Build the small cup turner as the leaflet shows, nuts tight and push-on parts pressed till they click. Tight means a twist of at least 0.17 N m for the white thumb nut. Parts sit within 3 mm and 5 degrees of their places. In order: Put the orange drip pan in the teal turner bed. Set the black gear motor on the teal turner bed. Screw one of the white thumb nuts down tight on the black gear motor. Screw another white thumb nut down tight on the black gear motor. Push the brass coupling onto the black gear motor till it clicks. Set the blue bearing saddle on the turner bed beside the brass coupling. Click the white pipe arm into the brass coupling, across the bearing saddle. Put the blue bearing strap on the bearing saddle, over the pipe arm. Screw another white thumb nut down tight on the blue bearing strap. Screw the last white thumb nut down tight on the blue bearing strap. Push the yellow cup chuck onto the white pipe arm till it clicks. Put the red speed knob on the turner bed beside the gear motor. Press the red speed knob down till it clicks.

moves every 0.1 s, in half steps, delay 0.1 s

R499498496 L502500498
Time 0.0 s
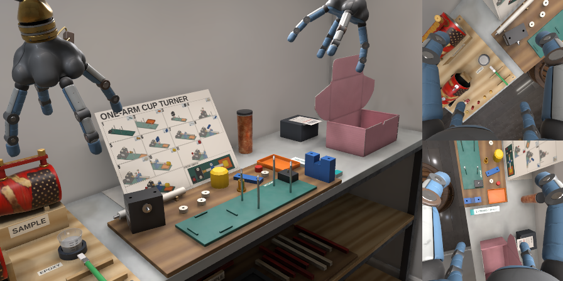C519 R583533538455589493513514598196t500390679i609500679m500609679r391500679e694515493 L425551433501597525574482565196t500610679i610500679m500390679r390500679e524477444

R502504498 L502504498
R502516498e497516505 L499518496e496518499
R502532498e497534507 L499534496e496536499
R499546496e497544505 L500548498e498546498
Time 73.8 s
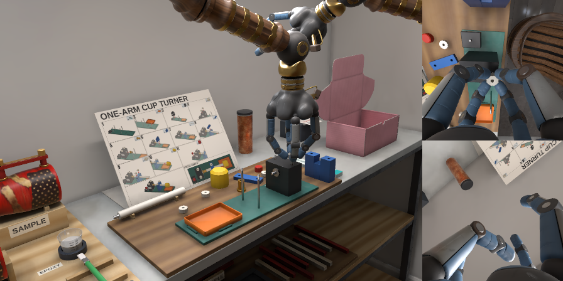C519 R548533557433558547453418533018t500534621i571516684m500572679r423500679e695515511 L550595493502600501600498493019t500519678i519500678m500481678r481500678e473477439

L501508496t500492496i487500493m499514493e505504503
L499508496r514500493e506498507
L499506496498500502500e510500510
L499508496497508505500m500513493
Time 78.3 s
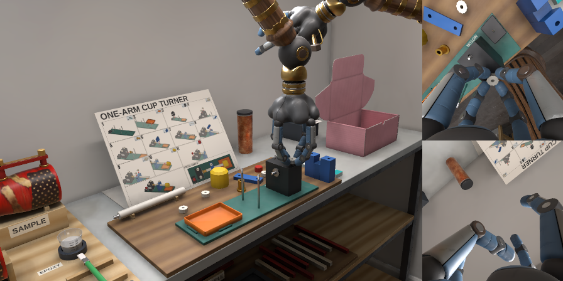C519 R548533557433558547453418533018t500534622i571516684m500572679r423500679e695515512 L550598493499600500565501576024t500521678i521501678m500478678r478500678e486454456

L498498498502398500500t500503500i503499500m499497500r497500500
L501500496500398500500i502500500
L504498499500398502500t500501500
L504500497502400502500m500499500r499500500
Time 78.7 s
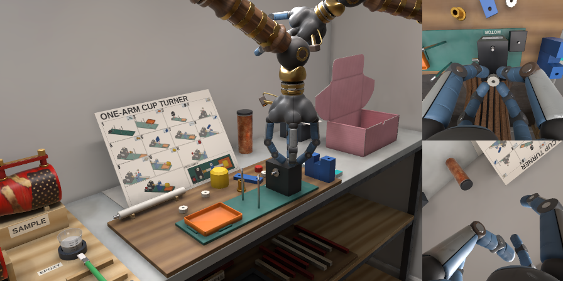C519 R547532557433558547453418533018t500534621i571516684m500572679r423500679e696515511 L549598493500600500504500600029t500525678i524501677m500476678r476500678e479466448

L501500496502400500500t500501501i501499501r498500501e486542474
L497500496502398500500i502499501m501499501
L497500496500400500500t500501501e491542475
L501498496500400500500t500501500m500499501
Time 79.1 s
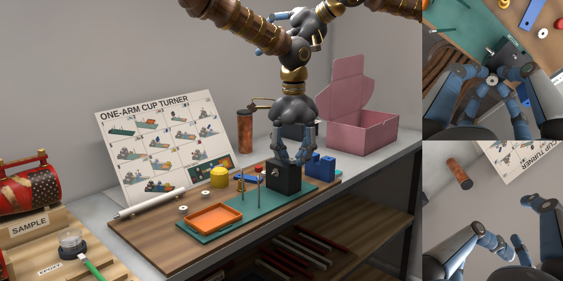C519 R548533557433558547453418533019t500534622i571516684m500572679r423500679e696515511 L550598493499600500434500575031t500526679i525500678m500475678r474500679e475475442

L502498498502400502500e495542475
L502500498502400502500
L502500498500398500500e498546472
L499500496500398500500
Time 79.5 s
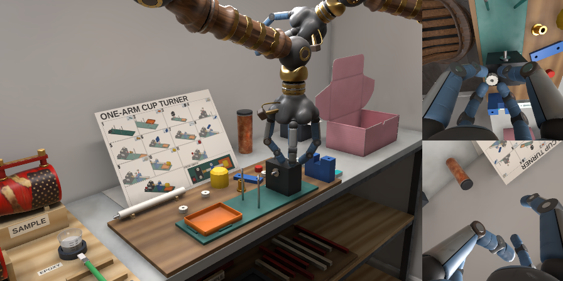C519 R548532557433558547453418533018t500534621i571516684m500572679r423500679e696515511 L550598493499600500400499499033t500527679i526500678m500474679r474500679e474487435

L499498496502396500500
L500498498502394500500e505554466
L500500498500394500500
L500500498500394502500
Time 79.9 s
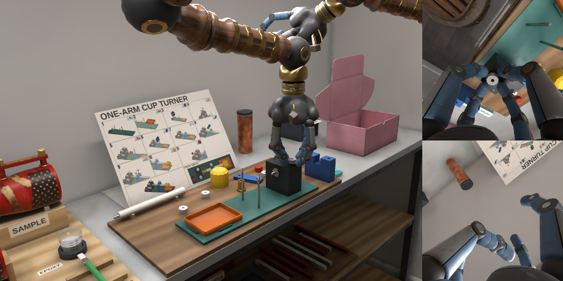C519 R548532557433558547453418533018t500534622i571516684m500572679r423500679e696515511 L550598493500600500431500428033t500527679i526500678m500474679r474500679e474499427

L502500498502396502500e517556466
L501498496502396502500
L499498496502394500500e523558465
L502500498502394500500
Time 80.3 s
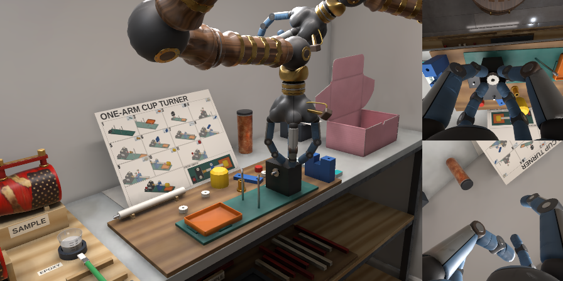C519 R548533557433558547453418533018t500534621i571516684m500572679r423500679e696515511 L550598493499600500503500400033t500527679i526500678m500474679r474500679e479512418

L500500498500394502500e534558466
L499500496500400502500e526540478
L500498498502412502500e523532481
L502498498502416500500
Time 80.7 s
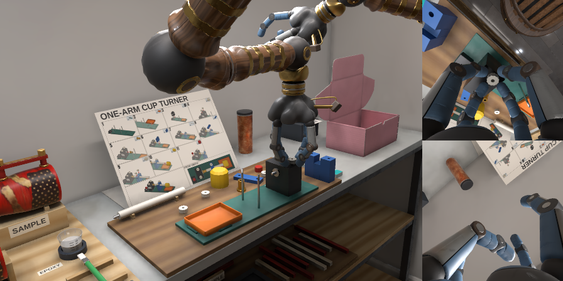C519 R548532557433558547453418533018t500534622i571516684m500572679r423500679e696515512 L550598493499600499566500425033t500527679i526500678m500474679r474500679e483520413

L502500498502408500500e539548471
L501500496500400502500
L499498496500396502500e555550470
L499500496502402502500
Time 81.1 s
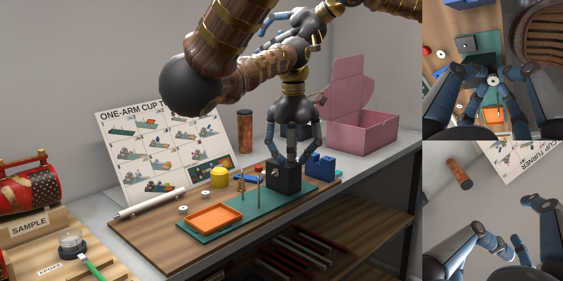C519 R548533557433558547453418533018t500534622i571516684m500572679r423500679e696515512 L550598493500600499599500485033t500527679i526500678m500474679r474500679e492531407

L500500498502440502500
L502500498500480502500
L500498498
hold
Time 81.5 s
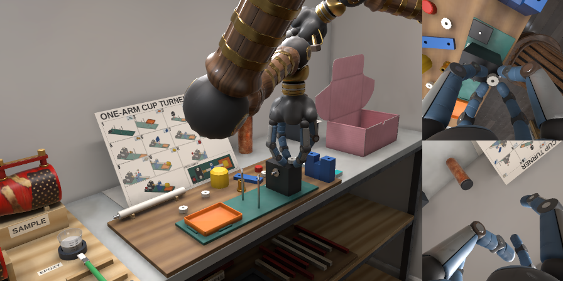C519 R548532557433558547453418533018t500534621i571516684m500572679r423500679e695515512 L550598493499600499595501532033t500527679i526500678m500474679r474500679e500537402

L499498496502500500500
Le493496504
hold
L500498498
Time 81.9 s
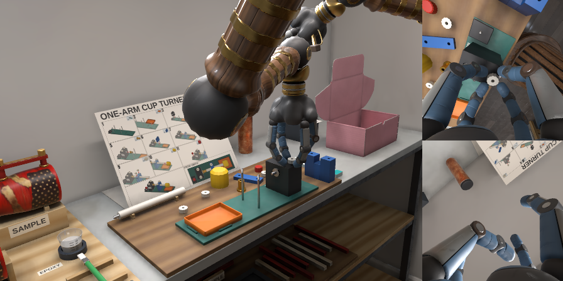C519 R548533557433558547453418533019t500534622i571516684m500572679r423500679e695515512 L550598493499600500595501532033t500527679i526500678m500474679r474500679e499537402

L502500498500504500500t500495500i496500501m500506500r505500500
L502500498500508500500
L500498498500512500500t500495500i495500500r505500500
L499498496500518500500t500496498i494500497m500507497r506500497
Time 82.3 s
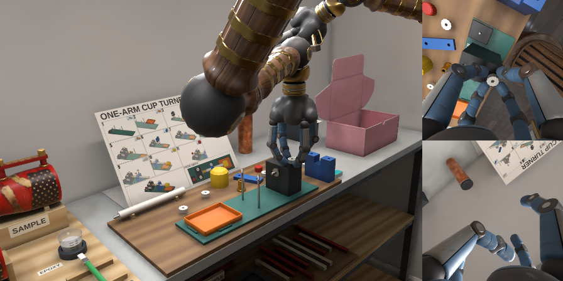C519 R548533557433558547453418533018t500534621i571516684m500572679r423500679e695515512 L550598493499600500596501528025t500522679i523500679m500478680r477500679e498536403

L499498496500538500500t500493496i488500493m500513493r513500493
L500498498500572500500t500499500i499500500m500501499r502500499e459460527
L500498498500596498500t500501500m501502499
L500496498498602498500t500496498i493501497m502510496r509499496e447442540
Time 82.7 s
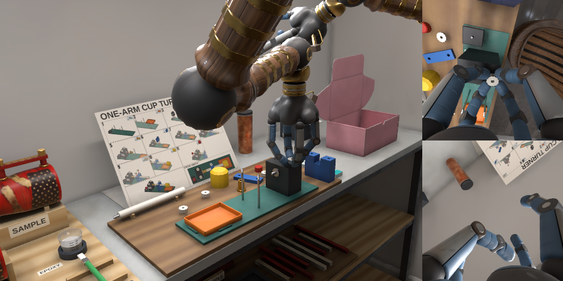C519 R548532557433558547453418533018t500534622i571516684m500572679r423500679e696515511 L550598493499600500599501488022t500521678i520499678m499479679r479501679e491529407

L500498498498604500500t500490494i485501491m501517491r517498491
L500498498500604500500t500488494i483501490m501518490r517498490e456440542
L502496498500604498500t500490494i485500491m501515491r515498491
L500496498498602498500t500490495m501516491r516498491e467438539
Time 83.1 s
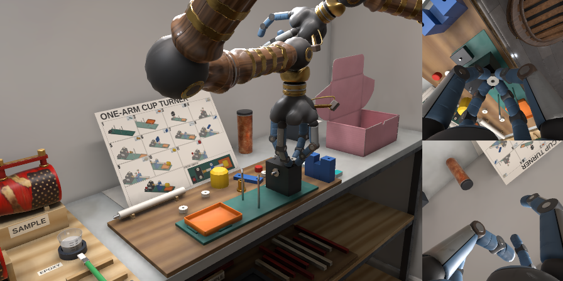C519 R548533557433558547453418533018t500534621i571516684m500572679r423500679e696515512 L550598493498600500562501421019t500520678i519500677m499482678r481501678e481517416

L500496498498602498500
L500496498500604498500t500489494i484501490m501517490r517498490e476438540
L500496498500604498500
L500496498498602500500
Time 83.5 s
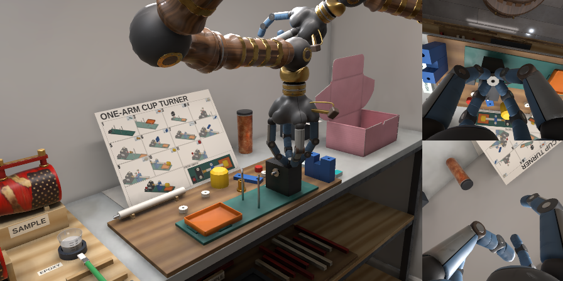C519 R548533557433558547453418533018t500534621i571516684m500572679r423500679e696515511 L550598493499600500488500401019t500520678i519500677m499482678r481501678e476504424

L500496498498602500500e490442541
L500496498500604498500
L500496498500604498500t500488493i482501490m501517490r517499490e493444534
L500496498500602500500
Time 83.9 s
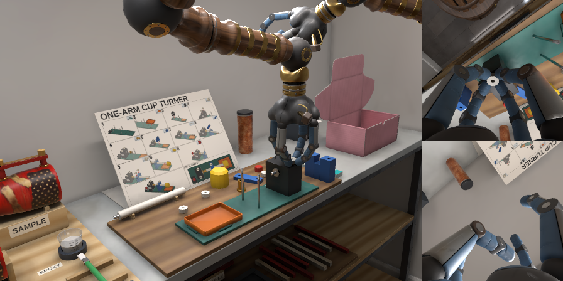C519 R548533557433558547453418533018t500534622i571516684m500572679r423500679e696515511 L550598493499600500428499430019t500520678i519500677m500482678r481501677e474495430

L500496498500602500500m501518490r518499490e504446538
L500496498498604500500t500487493i481501489
L500496498498604500500
L500496498500602500500e506452529
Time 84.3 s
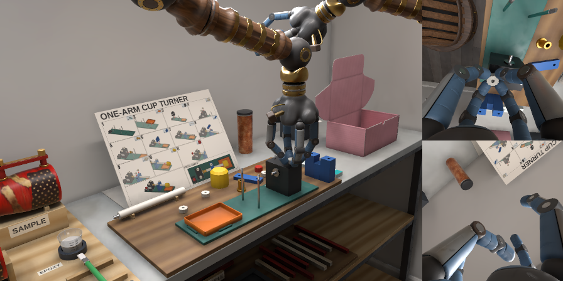C519 R548532557433558547453418533018t500534621i571516684m500572679r423500679e696515511 L550598493499600500400499501018t500520677i519500677m500482678r481501677e474483437

L500494498500602500500
L500494498500600500500
L500496498500598500500t500488494i482501490m500517490r516500491e511462524
L500496498500598500500
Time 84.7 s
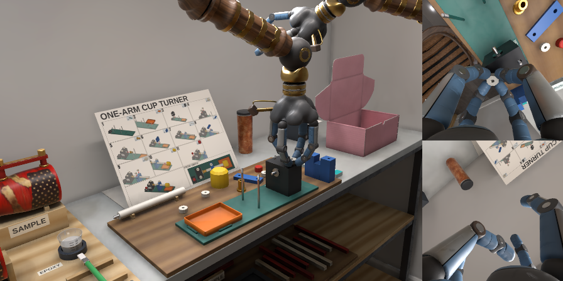C519 R548533557433558547453418533019t500534622i571516684m500572679r423500679e696515511 L550598493499600500436500577019t500519677i519500677m500481678r481501677e477472445

L500496498500600500500t500489494i483501491m500516491e515462525
L500496498500600500500t500490494i484501491r514500492
L500496500500598500500t500491495i486501492m501514492r513500493e517464523
L500496500500598500500m501513493r512500493
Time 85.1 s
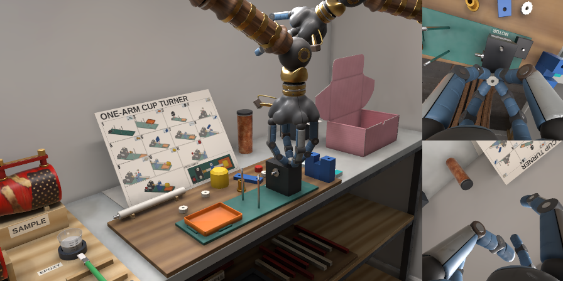C519 R548533557433558547453418533018t500534621i571516684m500572679r423500679e696515511 L550598493499600500505500600019t500519678i519500678m500481678r481501678e480464450

L500496498500598500500
L500496498498598500500m501514492r513500493e519468521
L500496498498592500500
L500494498500558500500
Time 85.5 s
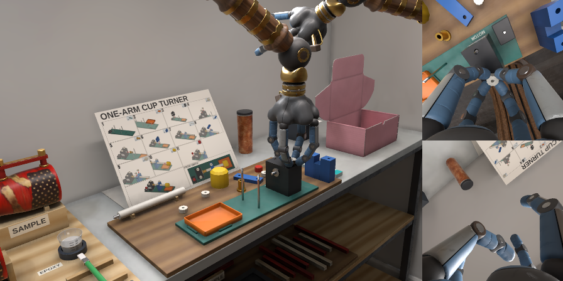C519 R548533557433558547453418533018t500534622i571516684m500572679r423500679e696515511 L550598493499600500571501570019t500519678i519500677m500481678r481501678e484457454

hold
L500496498
hold
Lt500493496i489501494m501511494r511500494
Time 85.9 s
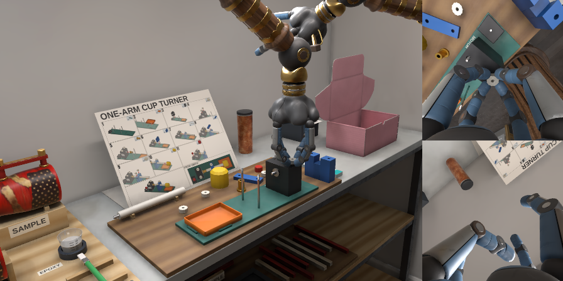C519 R548532557433558547453418533018t500534621i571516684m500572679r423500679e696515512 L550598493499600500582501557019t500519678i519500677m500481678r481501678e484457454

L500496498500496500500t500498499i496500498m500504498r504500498
L500496498500484500500t500501500i501500500m500499500r499500500
L500496498502452500500t500501500i501500500m500499500r499500500e474540473
L499496496502418500500t500502500i502500500m500499500r499500500
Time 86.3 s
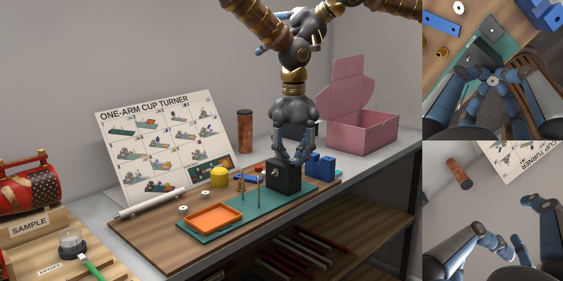C519 R548532557433558547453418533018t500534621i571516684m500572679r423500679e696515511 L550598493499600500576501565022t500521678i520500678m499479679r478500679e482460452

L499498494500402500500t500503500i503500500m500499499r499501499
L499500496500400500500t500503500i503500500m500498499r498501499
L502500498502400500500e487540478
L502500498502400502500i501500500
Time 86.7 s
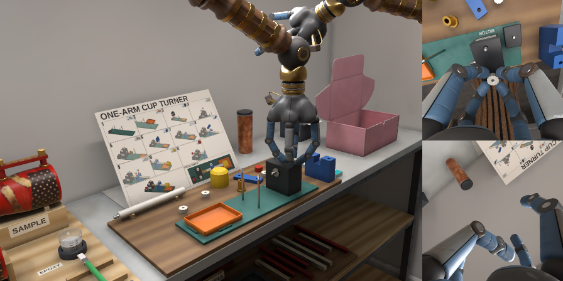C519 R548533557433558547453418533018t500534622i571516684m500572679r423500679e696515511 L549598493500600500513500599027t500524678i523500678m500477678r477501678e477470446

L501500496500400502500i501500500m500498500r499500500
L501500496500402500500t500501501i502500501m500498501r498499501e491540475
L500498498502402500500t500502501m500498501
L500498498502400500500i502500501
